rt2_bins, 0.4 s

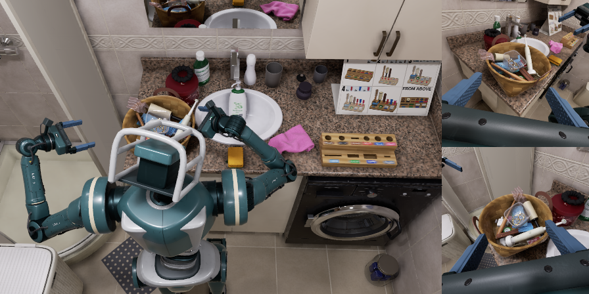R 402 -88 1160, 53 70 -48, 83 -54 13, 98. L 387 330 1133, 48 -79 -38, -86 -51 -4, 110. Base. Camera -477 -161 2327, 54 -2 -84, -6 -100 -2

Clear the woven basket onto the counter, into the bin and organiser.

0 146 180 80 76 116 181 161 128 128 128 128 128 128 0 128 128 128
